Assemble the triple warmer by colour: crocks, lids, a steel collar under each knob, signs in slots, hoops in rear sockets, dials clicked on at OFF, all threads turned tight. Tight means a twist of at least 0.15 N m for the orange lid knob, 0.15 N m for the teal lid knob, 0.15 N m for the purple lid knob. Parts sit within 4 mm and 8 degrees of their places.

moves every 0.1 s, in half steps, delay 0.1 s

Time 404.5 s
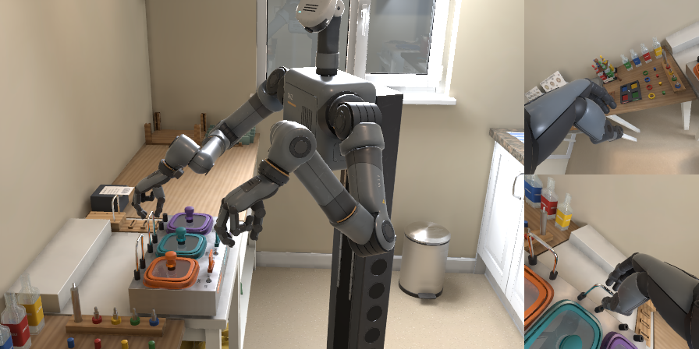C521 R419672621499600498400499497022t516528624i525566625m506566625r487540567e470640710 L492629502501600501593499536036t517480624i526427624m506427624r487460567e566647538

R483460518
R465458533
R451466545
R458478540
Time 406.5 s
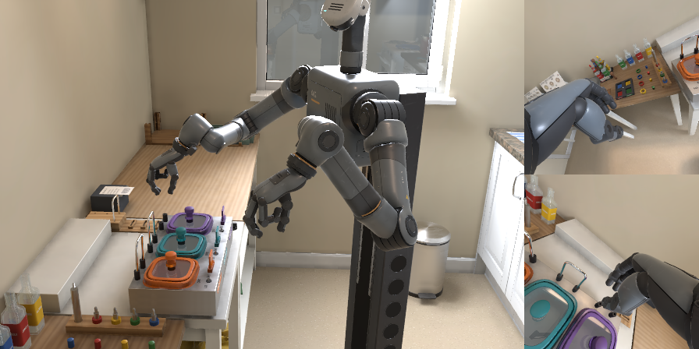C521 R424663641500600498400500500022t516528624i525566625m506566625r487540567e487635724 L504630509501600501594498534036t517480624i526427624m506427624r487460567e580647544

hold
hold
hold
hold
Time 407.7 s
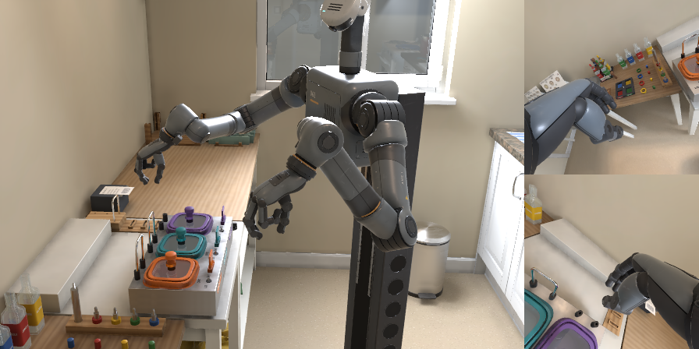C521 R409658658499600498400499499018t517530623i525564625m506564625r487540567e488629732 L506629510501600501594499534036t517480624i526427624m506427624r487460567e581647545

R430518576e502478525
R430522576
R430526574
R428532576
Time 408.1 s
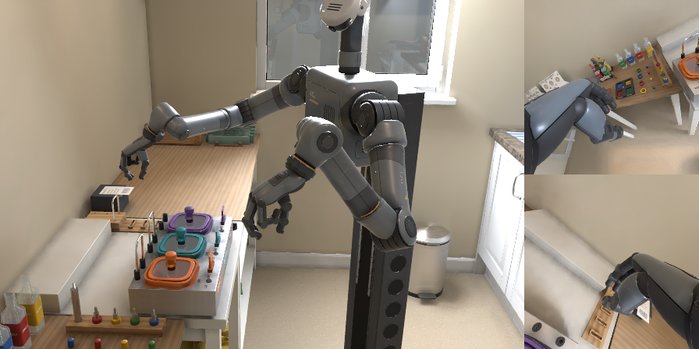C521 R395662673499600498400499498018t517529623i525564625m506564625r487540567e487626735 L506629510500600501594499534036t517480624i526427624m506427624r487460567e581647545

R430536574
R432542573
R435546569502500502500
R445552558
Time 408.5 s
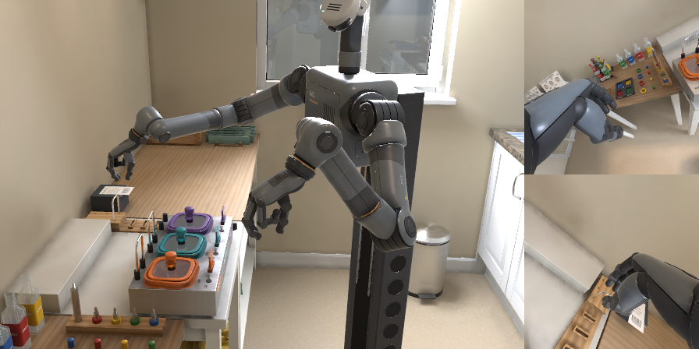C521 R378672691499600498400499498018t517529623i525564625m506564625r487540567e485625732 L506629510501600501594499534036t517480624i526427624m506427624r487460567e581647545

R457554544
R474544526
R491528509
R500514500
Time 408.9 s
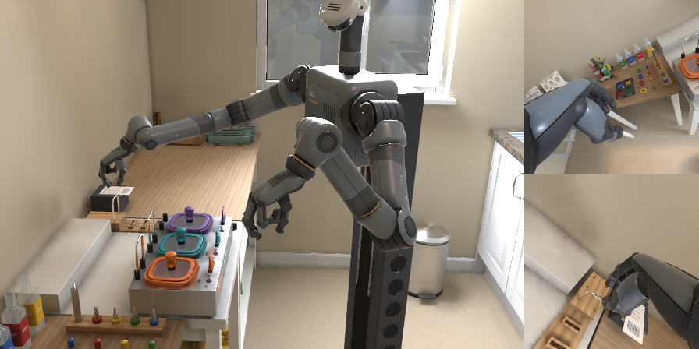C521 R371680697499600499400499498018t517529623i525564625m506564625r487540567e482626727 L506629510501600501594499534036t517480624i526427624m506427624r487460567e581647545

hold
hold
hold
hold
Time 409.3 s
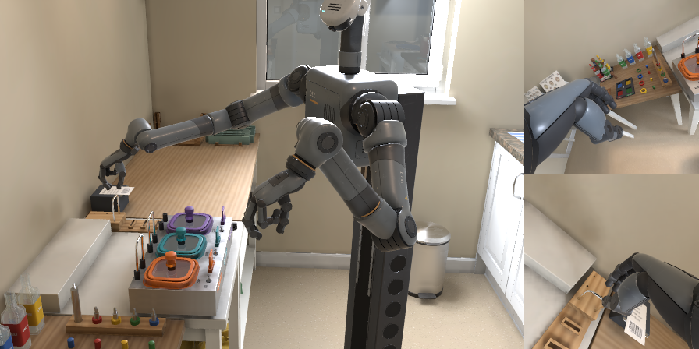C521 R371682697499600499400499498018t517529623i525564625m506564625r487540567e482626727 L506629510501600501594499534036t517480624i526427624m506427624r487460567e581647545

hold
hold
R500512500500498500500
R498528502
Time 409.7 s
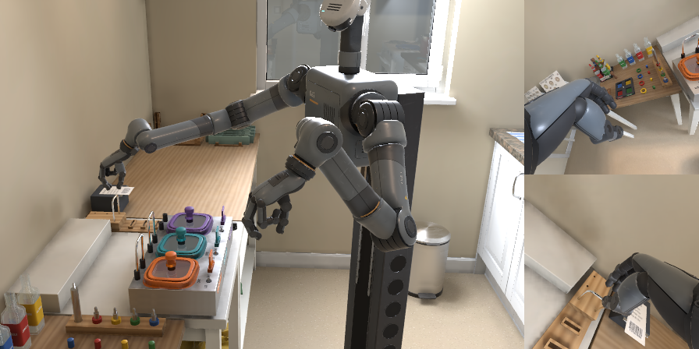C521 R371683697499600499400499497018t517529623i525564625m506564625r487540567e482627727 L506629510501600501594499534036t517480624i526427624m506427624r487460567e581647545

R498538500
R498538500
R500530500
R500516500
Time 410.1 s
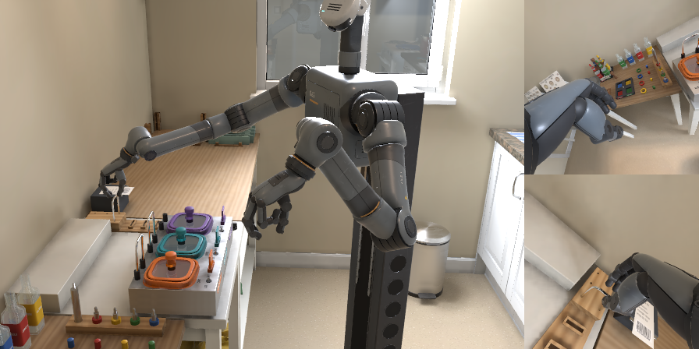C521 R371690697499600499400499497018t517529623i525564625m506564625r487540567e482629724 L506629510501600501594499534036t517480624i526427624m506427624r487460567e581647545

R502508500
hold
hold
Rt500502500i500497500m500497500
Rt500504500i499494500m500494500
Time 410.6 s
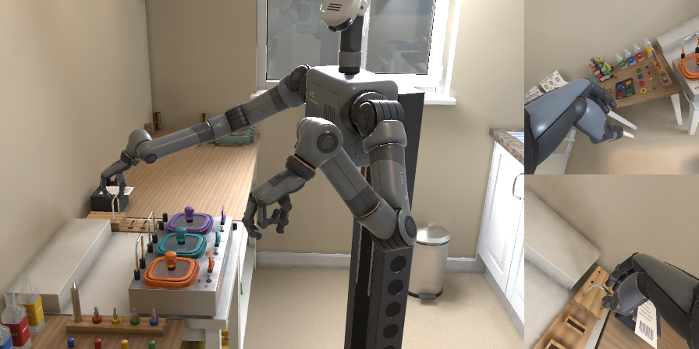C521 R371691697499600499400499497018t517530623i525564625m506563625r487540567e482629723 L506629510501600501594499534036t517480624i526427624m506427624r487460567e581647545

hold
Rt500504501i499494500m500494500
Rt500504501i499494500m500494500
Rt500504500i499494500m500494500
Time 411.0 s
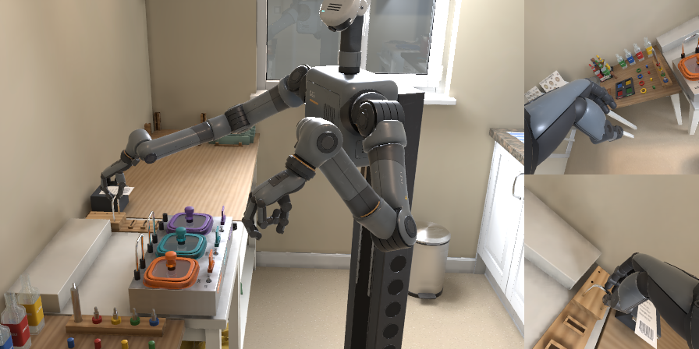C521 R371691697499600499400499497006t517534624i524557625m506556625r487540567e482629723 L506629510501600501594499534036t517480624i526427624m506427624r487460567e581647545

Rt500506499i499494499m500495499
Ri500497499m500498499
Rt501509497i500497498m500498498r500500498
Rt501511497i500496498m500497498r500500497
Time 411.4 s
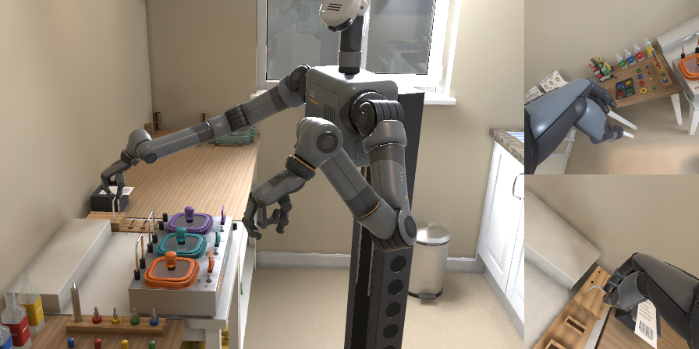C521 R371691697499600499400499497002t517535624i524555625m506554625r487540566e482629723 L506629510501600501594499534036t517480624i526427624m506427624r487460567e581647545

Rt501511497i500495498m500495498
Ri499494498r500500497
Rt501509497r500500497
hold
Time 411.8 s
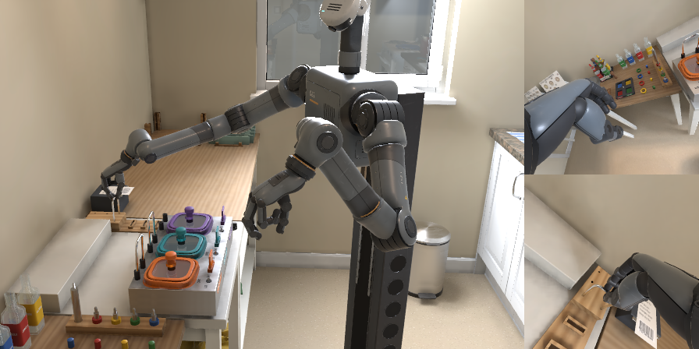C521 R371691697499600499400499497001t517536624i524555625m506554625r487541562e482629723 L506629510501600501594499534036t517480624i526427624m506427624r487460567e581647545

Rr500500497
hold
R500494500
R500486500r500501497
R500476500
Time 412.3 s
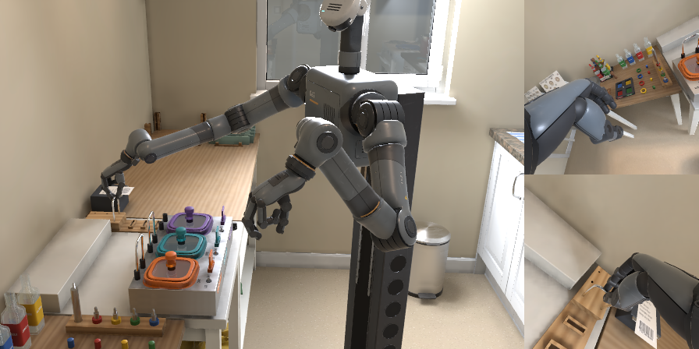C521 R371690697499600499400499497001t517536624i524555625m506553625r487541559e482629724 L506629510501600501594499534036t517480624i526427624m506427624r487460567e581647545

R500468500e502486516
R500456500e499482520
R500450500r500501499e499482518
R500446500e500482516
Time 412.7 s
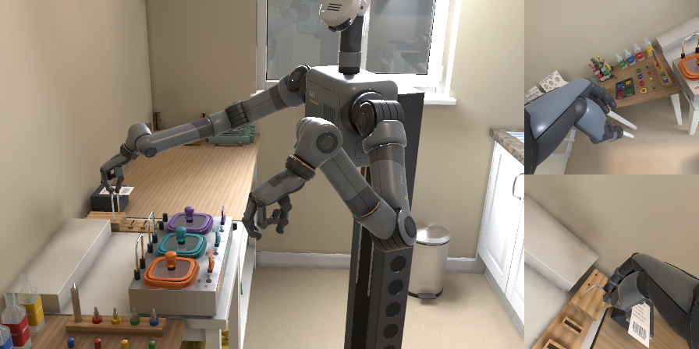C521 R371683697498600499400498497001t517536624i524555625m506554625r487542557e482626728 L506629510501600501594499534036t517480624i526427624m506427624r487460567e581647544

R502444500e499480518
R505444497
R511442492
R521442483
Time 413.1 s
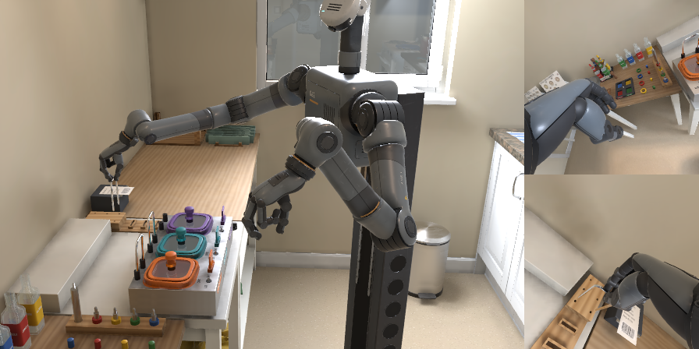C521 R372669697498600499400498497001t517536624i524555625m506554625r486542556e482622732 L506629510501600501594499534036t517480624i526427624m506427624r487460567e581647544

R534444475
R548452465
R559456454
R569466446
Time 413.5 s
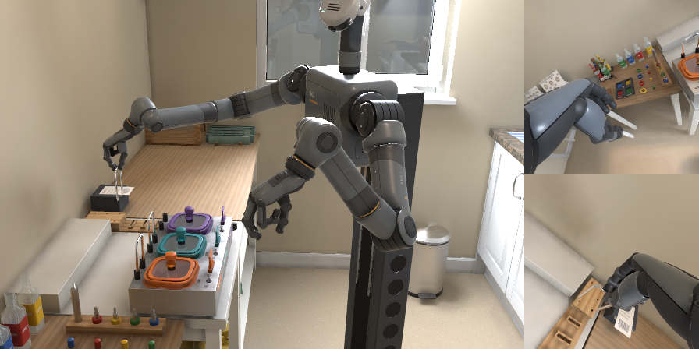C521 R382658689498600499400498497001t517536624i524555625m506554625r486542556e486620737 L506629510501600501594499534036t517480624i526427624m506427624r487460567e581647544

R576474441
R578484437
R580490437500500498500
R583496436e510508503
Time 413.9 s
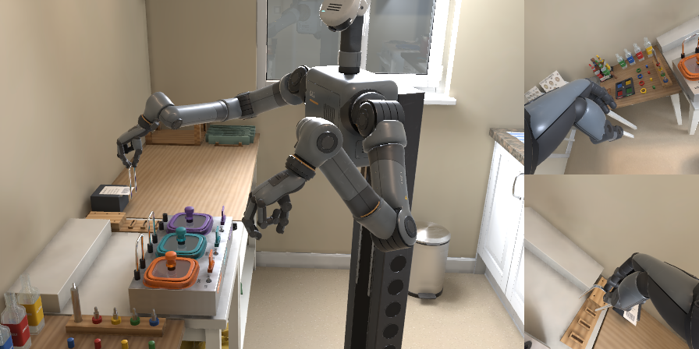C521 R399654676498600499400498497001t517536624i524555625m506554625r486542556e490622740 L506629510501600501594499534036t517480624i526427624m506427624r487460567e581647544

R581502435
R573512442
R564520449500500498500
R550524461
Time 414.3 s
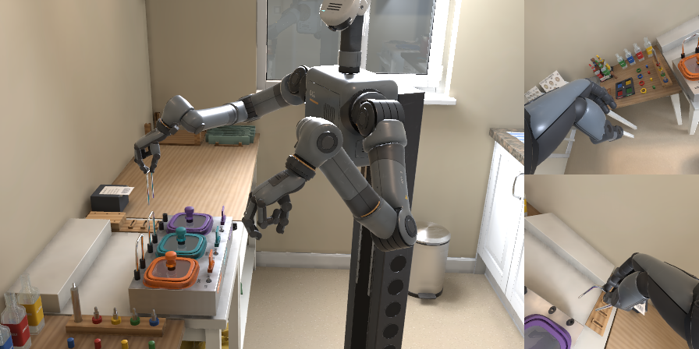C521 R414655665498600499400498497001t517536624i524555625m506554625r486542556e491626740 L506629510501600501594499534036t517480624i526427624m506427624r487460567e581647545

R537528471
R523526481
R514522490
R507516495
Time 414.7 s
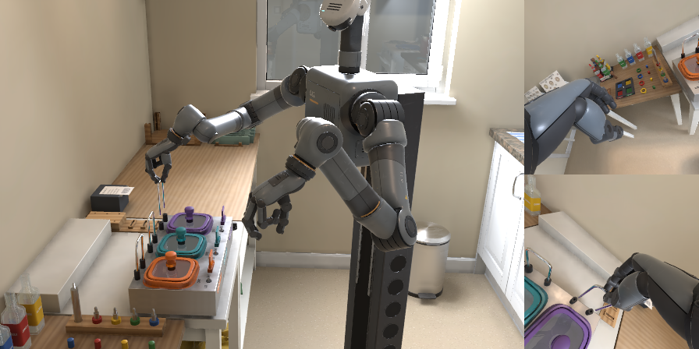C521 R421661659499600499400499498001t517536624i524555625m506554625r486542556e493629738 L506629510501600501594499534036t517480624i526427624m506427624r487460567e581647545

R502510500
hold
hold
hold
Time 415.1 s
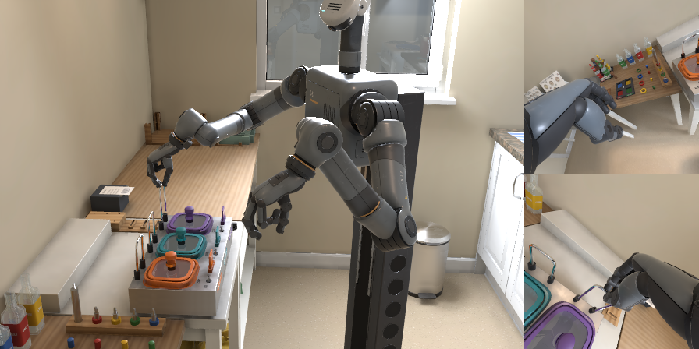C521 R421663659499600499400499497001t517536624i524555625m506554625r486542556e493630738 L506629510501600501594499534036t517480624i526427624m506427624r487460567e581647545

R500500500
hold
hold
hold
hold
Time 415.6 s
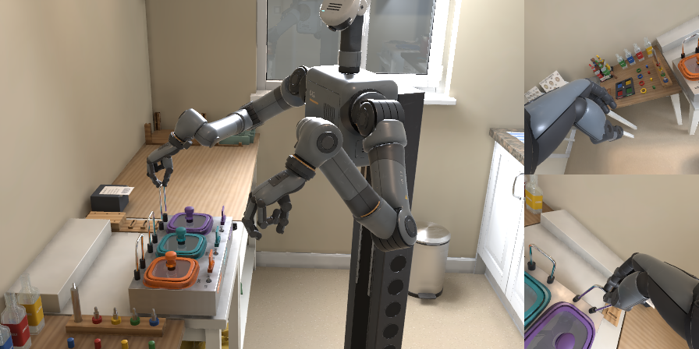C521 R421663659499600499400499497001t517536624i524555625m506554625r486542556e493630738 L506629510501600501594499534036t517480624i526427624m506427624r487460567e581647545

hold
R498500500
R498500498
R498500498
R498502500502500500500
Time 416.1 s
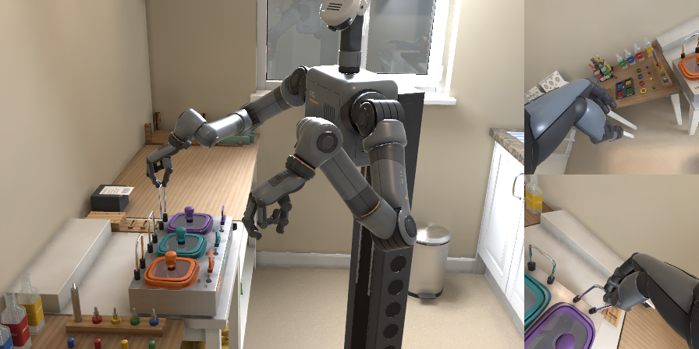C521 R421663659499600499400499497001t517536624i524555625m506554625r486542556e493630738 L506629510501600501594499534036t517480624i526427624m506427624r487460567e581647545

R498502500
R498500498
hold
hold
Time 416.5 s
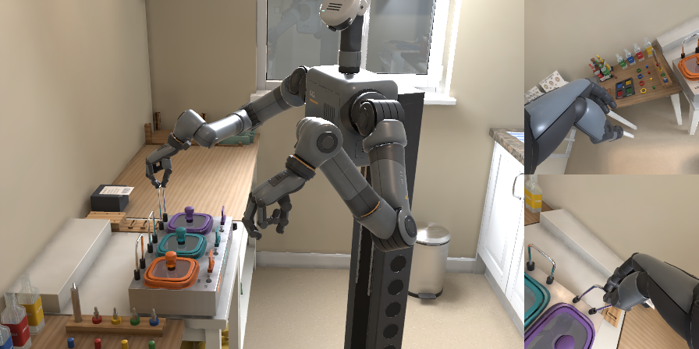C521 R420663659499600500400499497001t517536624i524555625m506554625r486542556e492630737 L506629510501600501594499534036t517480624i526427624m506427624r487460567e581647545

hold
hold
hold
hold
hold
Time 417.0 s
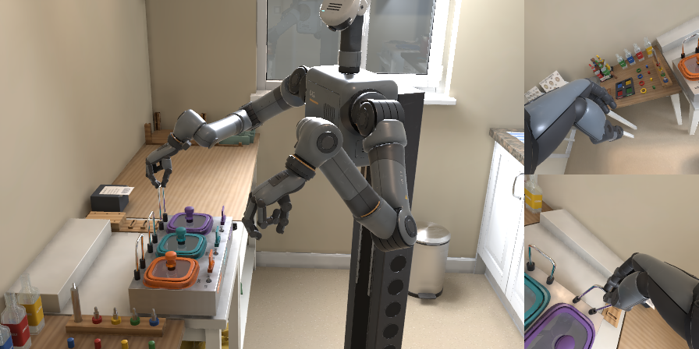C521 R420663659499600500400499497001t517536624i524555625m506554625r486542556e492630737 L506629510501600501594499534036t517480624i526427624m506427624r487460567e581647545

R500508500
R500516502
R502514502
R502508500
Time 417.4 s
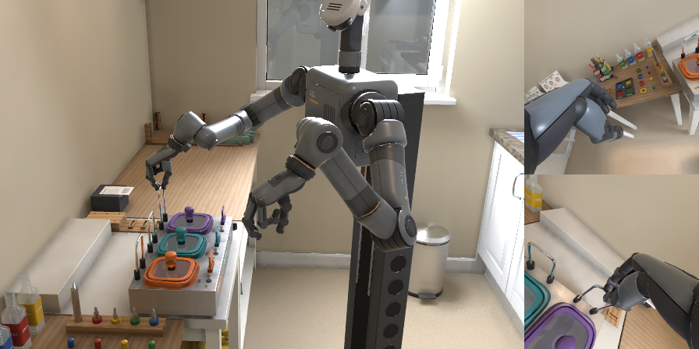C521 R420666659499600500400499497001t517536624i524555625m506554625r486542556e493631737 L506629510501600501594499534036t517480624i526427624m506427624r487460567e581647545

R500506500
R500508500
R500508500t502510498m500495497
R500508500
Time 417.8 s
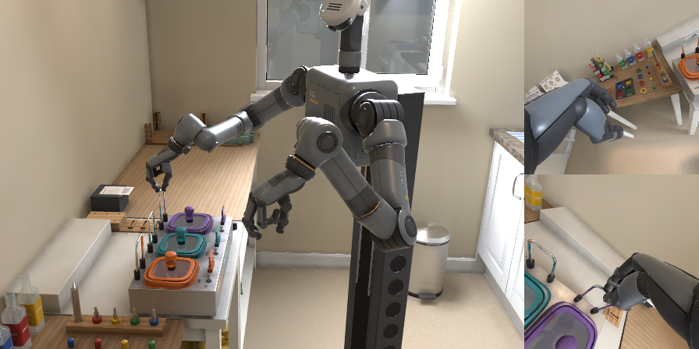C521 R420667659499600500400499497002t517536624i524555625m506553625r486542556e493631737 L506629510501600501594499534036t517480624i526427624m506427624r487460567e581647545

R500506500500498500500
hold
hold
hold
R502510500
